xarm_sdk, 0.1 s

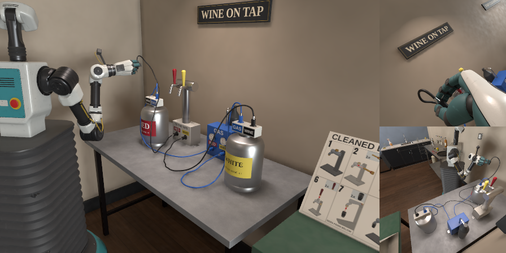R 436 -380 1200, 94 -33 -9, -30 -92 26, 9, tips 16 35 123, 23 59 124, 6 60 125, -10 43 56, -22 42 51. Base. Camera -1074 -841 1363, 94 10 -32, 11 -99 1
arm.set_servo_cartesian([436.3, -380.2, 1199.9, 108.1, -74.1, 53.2])
arm.set_gripper_position(82)
arm.move_thumb(16.5, 35.3, 122.9)
arm.move_index(23.2, 58.7, 124.3)
arm.move_middle(6.2, 60.4, 124.7)
arm.move_ring(-10.1, 42.7, 56.2)
arm.move_little(-21.9, 41.6, 51.0)
base.move(0.0, 0.0, 0.0)

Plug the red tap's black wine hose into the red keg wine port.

arm.set_servo_cartesian([436.0, -385.8, 1196.2, 106.2, -74.3, 53.6])
arm.set_gripper_position(0)
arm.move_thumb(16.9, 50.6, 117.0)
arm.move_index(22.2, 53.1, 122.2)
arm.move_middle(5.6, 51.4, 121.0)
arm.move_ring(-10.6, 42.3, 55.6)
arm.move_little(-21.3, 40.9, 51.2)
base.move(0.1, 0.1, 0.0)
